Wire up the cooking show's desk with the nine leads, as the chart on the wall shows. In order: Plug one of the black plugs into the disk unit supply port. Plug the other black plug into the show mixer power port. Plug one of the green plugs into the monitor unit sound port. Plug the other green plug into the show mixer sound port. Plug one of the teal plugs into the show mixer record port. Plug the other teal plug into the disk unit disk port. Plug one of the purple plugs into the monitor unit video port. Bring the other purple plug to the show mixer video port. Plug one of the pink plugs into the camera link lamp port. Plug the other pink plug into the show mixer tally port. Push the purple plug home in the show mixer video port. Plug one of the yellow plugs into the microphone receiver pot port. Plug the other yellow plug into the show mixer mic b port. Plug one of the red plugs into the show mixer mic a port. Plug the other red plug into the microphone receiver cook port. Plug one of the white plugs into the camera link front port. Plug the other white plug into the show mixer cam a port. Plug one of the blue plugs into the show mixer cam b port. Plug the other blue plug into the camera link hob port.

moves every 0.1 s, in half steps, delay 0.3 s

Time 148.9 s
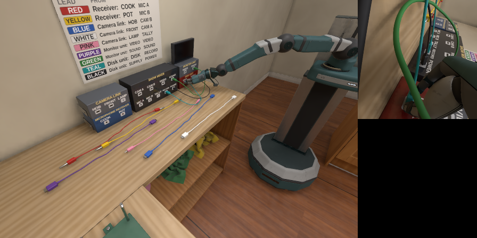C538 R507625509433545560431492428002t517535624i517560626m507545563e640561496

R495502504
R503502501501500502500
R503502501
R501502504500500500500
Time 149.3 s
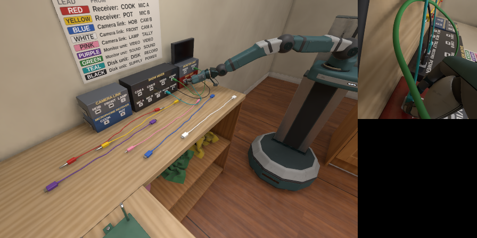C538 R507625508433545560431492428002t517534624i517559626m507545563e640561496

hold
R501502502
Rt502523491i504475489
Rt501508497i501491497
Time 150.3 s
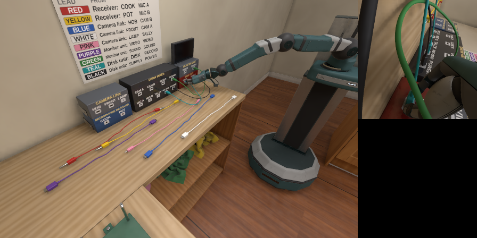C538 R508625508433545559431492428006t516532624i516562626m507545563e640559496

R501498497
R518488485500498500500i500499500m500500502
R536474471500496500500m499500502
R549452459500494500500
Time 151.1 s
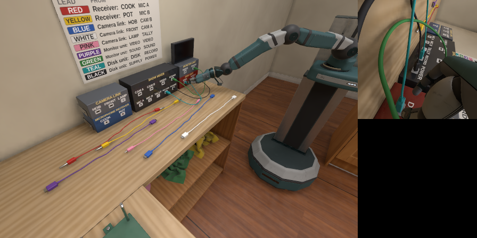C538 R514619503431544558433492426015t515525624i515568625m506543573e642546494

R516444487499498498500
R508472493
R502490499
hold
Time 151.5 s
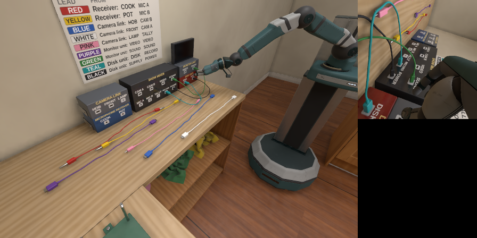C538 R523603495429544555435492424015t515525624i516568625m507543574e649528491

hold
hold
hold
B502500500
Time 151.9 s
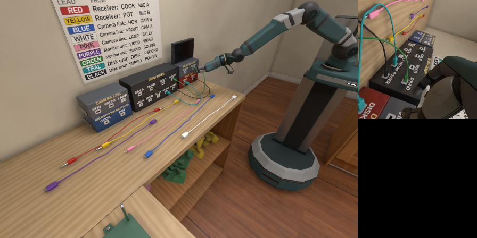C538 R524599495430545555436492424015t515525624i516568625m507543574e651525491

B509500500
B519500500
B529500501
R499502496 B538500501
B546500501
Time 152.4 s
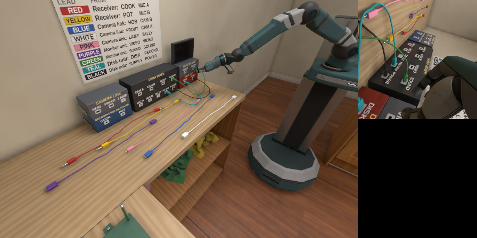C538 R523599494430545555436492424015t515525624i516568625m507543574e650525489

B554500501
B560500501
B564500501
B567500501
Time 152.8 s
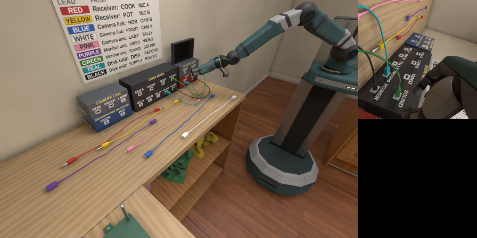C538 R513599482429545555436492424015t515525624i516568625m507543574e640524478

B569500501
B569500501
B568500501
B565500501
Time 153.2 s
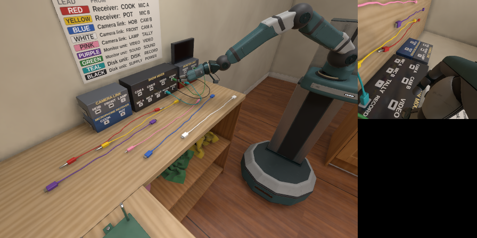C538 R494599461429545554436492424015t515525624i516568625m507543574e622524457

B561500501
B555500501
B548500501
B540500501
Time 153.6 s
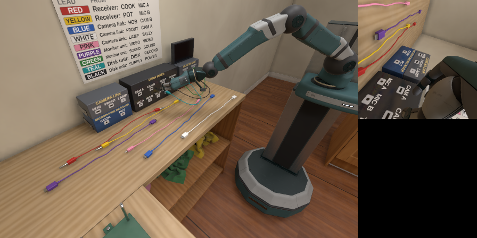C538 R475599438429545554436492423015t515525624i516568625m507543574e602524435

B532500501
B522500501
B511500500
hold
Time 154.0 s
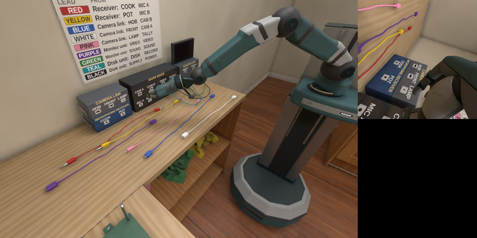C538 R461599422429545554436492423015t515525624i516568625m507543574e588524419

hold
hold
hold
hold
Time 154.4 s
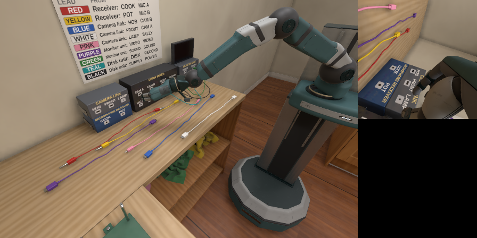C538 R457599417429545554436492423015t515525624i516568625m507543574e584524414

hold
R504504500482506498500t500498500i500503500
R509510501464514495500
R514514503445522492500
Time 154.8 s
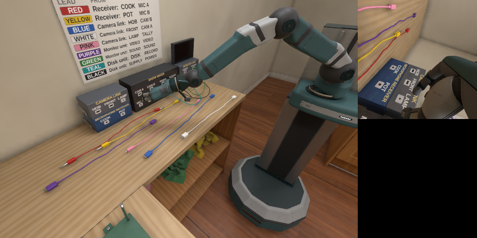C538 R457599417429545554436492423015t515525624i516568625m507543574e584524415

R517518504434526491500
R517522504430530491500
R517524504430530491500
R517522506432532490500
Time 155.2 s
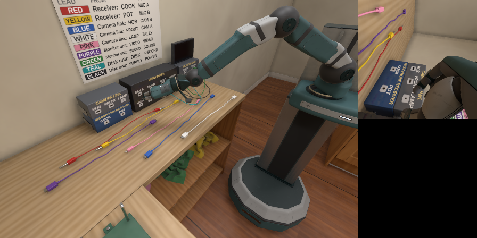C538 R459601417436560548429476434018t515524624i516570625m507543574e585524415

R517522506432534492500
R517524506431534493500
R517526506431536493500
R520526507433536494500
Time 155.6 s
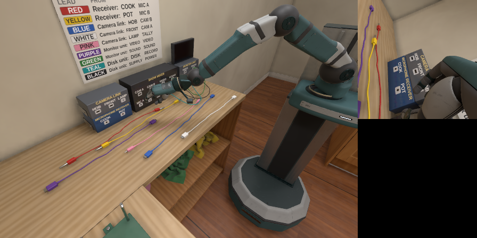C538 R463607417449583523415456470018t515524624i516571625m507543574e585523417

R520528507433536494500
R520528507433538494500
R520528507433538494500
R522530506434540496500
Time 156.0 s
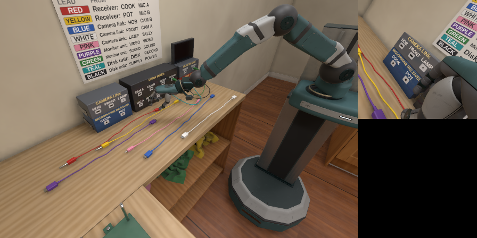C538 R467613417455589491411457516018t515524624i516571625m507543574e585523419

R522532506438538494500
R517532504448532494500
R512526504463524498500
R507516502480512499500
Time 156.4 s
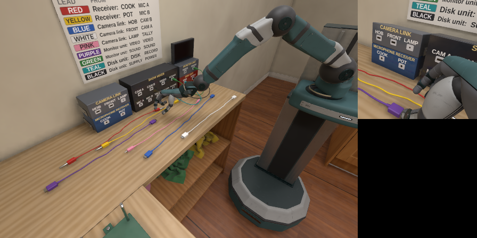C538 R472619417451578462421479557018t515524624i516571625m507543574e584524420

hold
hold
hold
R488502496
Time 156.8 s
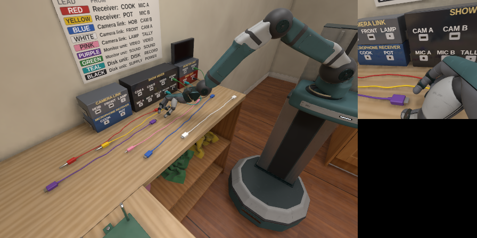C538 R474624417445567450433500574018t515524624i516571625m507543574e583526421

R473504491501498497500
R461506488503496497500
R454508486505494496500
R456516485505494496500
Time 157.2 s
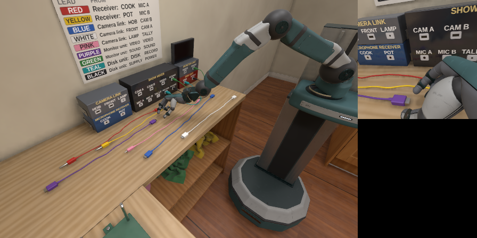C538 R473624417445567450432500574018t515524624i516571625m507543574e583527421

R463526489503496497500
R480528493
R493526498
R501516502
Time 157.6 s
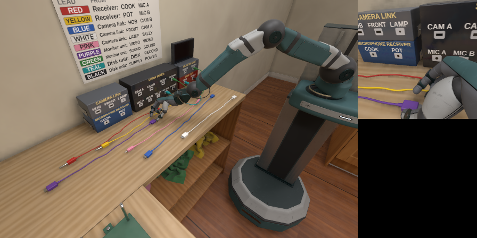C538 R463627414450570450429500571018t515524624i516571625m507543574e579534419

Rt500505500i499496500
hold
Ri500496500
Rt500503500i500495500
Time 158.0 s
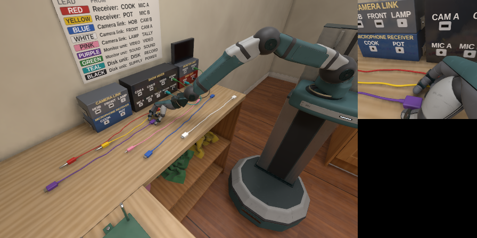C538 R462632413450571450429500571018t515524624i516571625m507543574e577540419

Rt500503500i500495500
Rt500503500i500495500
Rt500503500i501495500
Rt500501500i500498500
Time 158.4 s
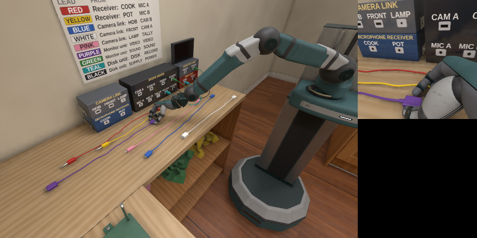C538 R462632413450570450429500571010t515529624i515565625m507543574e577540419

R500500500502498499500i500498499m500500498
R497498499510492492500m500500497
R497496497518486485500t500504499i501496499
R495496498526478479500m500500498
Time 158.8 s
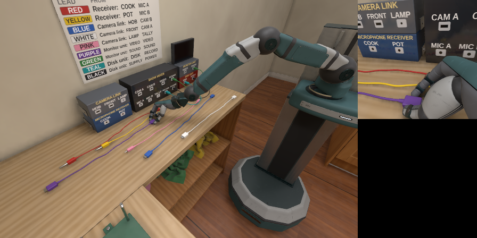C538 R462632413450571450429500571008t515530624i515562626m507543574e577540419

R495496498533472474500
R494496496535466475500
R494496496535464480500
R494496496534462482500
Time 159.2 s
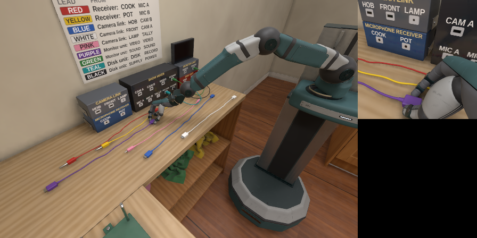C538 R461631413465583456421499561007t515530624i516562625m507544571e577540419

R496498495533460485500
R495498493534458489500
R497498493533456491500
R499498492533456496500
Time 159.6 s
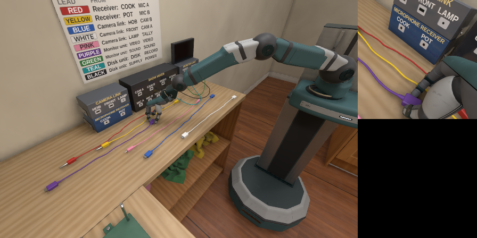C538 R461631413489596474407499537007t515530624i516562626m507544571e576545418

R500500494532456498500
R500500494532456500500
R502500493531456503500
R502500493533456507500
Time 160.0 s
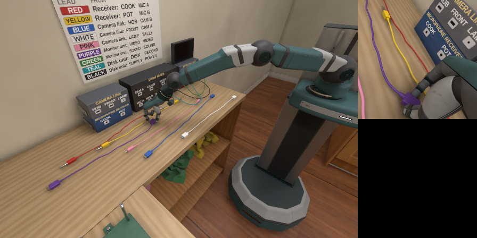C538 R461631413499600496400499505007t515530624i516562626m507544571e574551417

R502500495532458509500
R504502494532458511500
R506502493533460513500
R507502495533462517500
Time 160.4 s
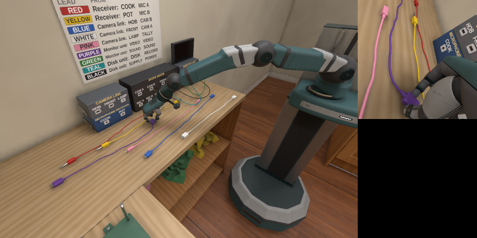C538 R461631412493598520404499472007t515530624i516562626m507544571e574550415

R507502495534462521500
R507504497534464525500
R507506497534468527500
R508506499534472532500
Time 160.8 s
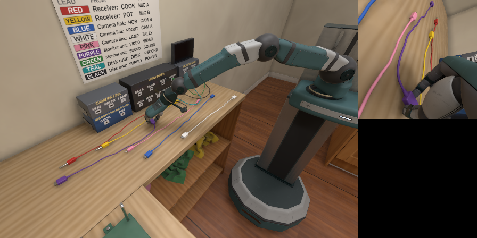C538 R461631412474589538417499445007t515530624i516562626m507544571e576545414

R508508499532476533500
R506506498526482528500
R502504499519488521500
R500502500511494511500
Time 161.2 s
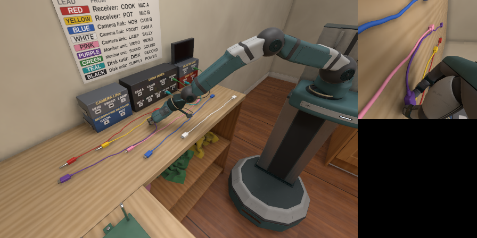C538 R462632412446568549432499427007t515530624i516562626m507544571e577539413

R500500500504498505500
hold
hold
hold
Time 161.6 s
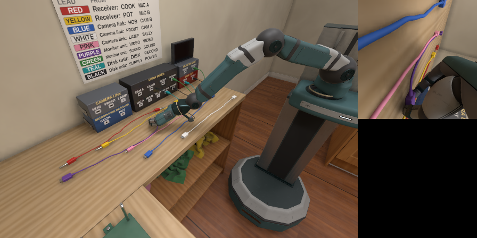C538 R462632412434555552438500422007t515530624i516562626m507544571e577540412

R500498500t501507498i500493498m500500499
R500480500t502511497i501489497m500500497
R500458500t502513497i502488497
R502438499m500500497
R502426499t501512497i502488496m500500497
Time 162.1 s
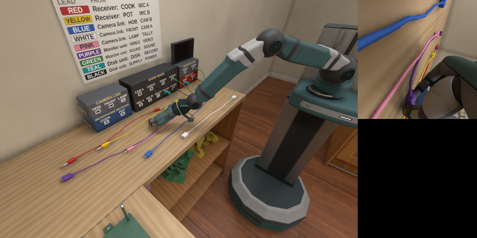C538 R462631412434554552438500422007t515531624i515562626m507544570e577540412

R500420500m500500497
R501422502
R501436502m500501498
R500454500
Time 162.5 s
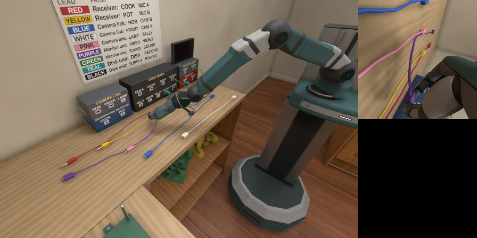C538 R462619412434554552438500422006t516532624i516561626m507544567e581532412

R498476501
hold
hold
hold
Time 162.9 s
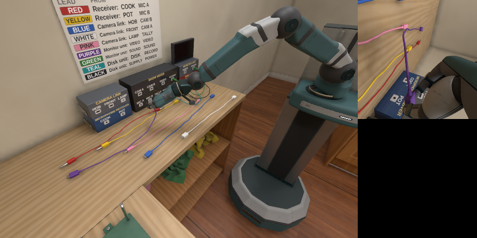C538 R462606412434554552438500422006t516531624i516561626m507545564e585523413

R502500499
B496500500
B488500500
B478500500
B468500499
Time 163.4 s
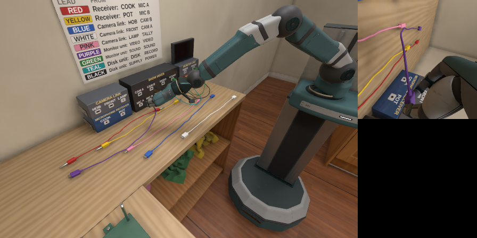C538 R462605412434554552438500422006t516531624i516561626m507545564e585523413

B459500499
B452500499
B445500499
B439500498
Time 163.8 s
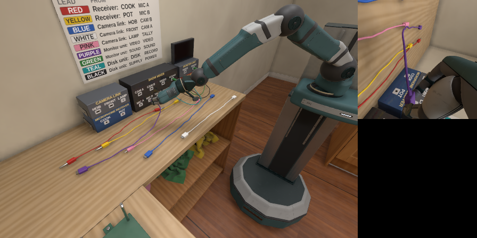C538 R467605418434554552438500422006t516531624i516561626m507545564e591523419

B434500498
B432500498
B431500499
B431500499
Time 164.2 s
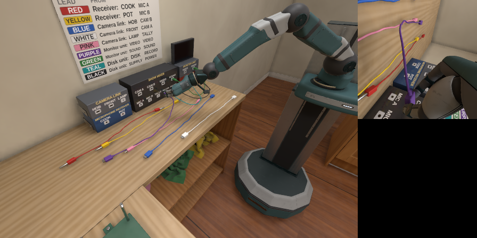C538 R483605436434554553437500422006t516531624i516561626m507545564e606523437

B433500499
B436500498
B441500498
B448500499
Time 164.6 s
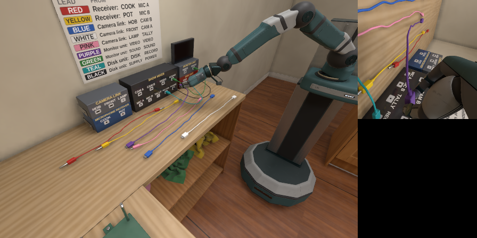C538 R502605459435554553437500422006t516531624i516561626m507545564e626523459

B455500499
Rt500512496m500500499 B463500499
B472500500
B483500500
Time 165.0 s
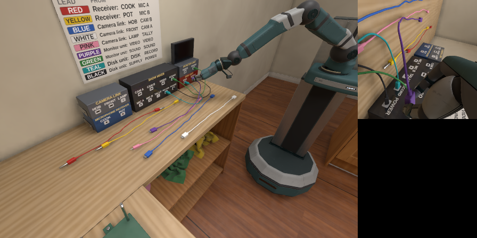C538 R520605479435554553437500422006t516531624i516561626m507545564e643523478

B493500500
hold
hold
hold
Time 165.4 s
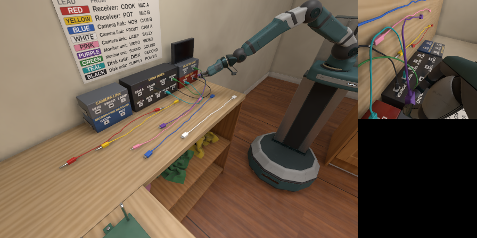C538 R528604489435554553437500423006t516531624i516561626m507545563e651523488

hold
hold
R481498516499504496500
R460496535495508493500
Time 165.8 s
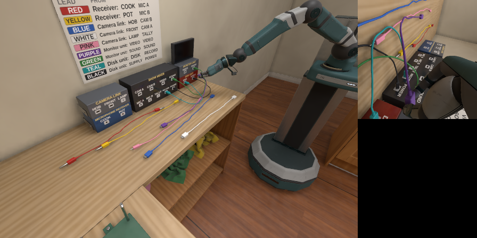C538 R528605489435554553437500423006t516531624i516561626m507545563e651523488

R441504551494512490500
R435510558493512488500
R443508551495510493500
R457502538497506499500
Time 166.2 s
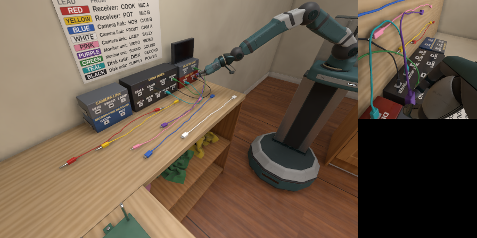C538 R524604493438557554435500424006t516531624i516561626m507545563e650526489

R478500520
hold
hold
hold
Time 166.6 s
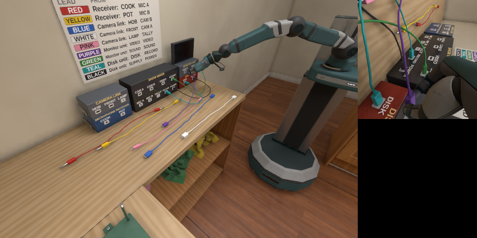C538 R512606503445562556429502429006t516531624i516561626m507545563e643541494

hold
R494506502507496508500
R489510504513492512500
R489510504512494508500
hold
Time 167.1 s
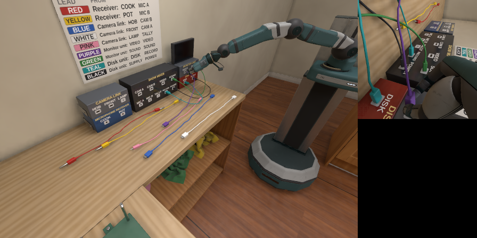C538 R512606504445562556429501430006t516531624i516561626m507545563e643542494

R497498503
R497498503
R495502504
R496502506501500504500
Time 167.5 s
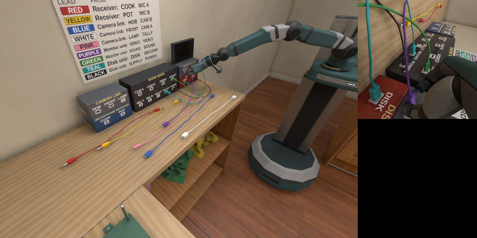C538 R509608505440555558432503427006t515531624i516561626m507545563e642545494

R500500504506498510500
R500498504512496519500
R501500504513494523500
R502500506516496524500
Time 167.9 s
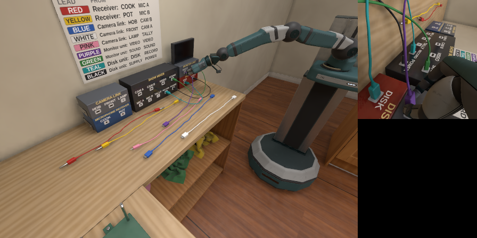C538 R509608506440554559431502427006t516531624i516561625m507545563e642546494

R502498506516496524500
R502498506515496522500
hold
R501500502502500506500
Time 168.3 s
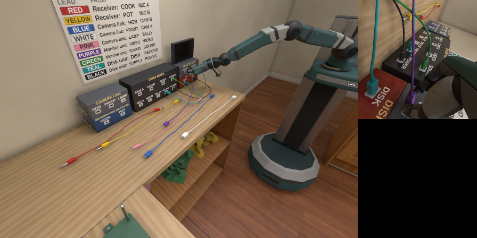C538 R509607506431539561434499425006t516531624i516561625m507545563e642544494

R499498503501500502500
hold
hold
R496498506t499515496i502485495
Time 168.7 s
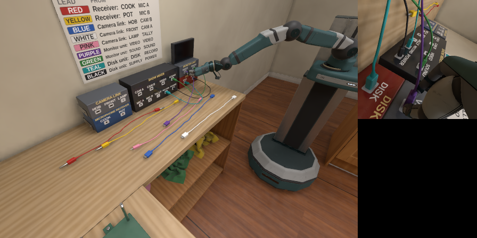C538 R509607507426527562435498424006t516532624i516561625m507545563e642545494

R493496509t501524491i504475490m500500501
R492496512500502500500t502530487i506469485
R491496514t502530487
R491500514m500500499
